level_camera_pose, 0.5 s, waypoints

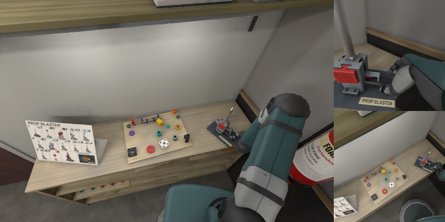R 449 859 480, -20 86 47, 92 0 40, 26, tips 14 19 125, 15 76 126, 6 43 74. Base. Head 11 51. Camera 927, 0 78 63, 100 0 0
R612715370480586547592500540026t500500500i500500500m500500500 B500500500 E500500

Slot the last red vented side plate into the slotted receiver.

R588703365472583548586500550025
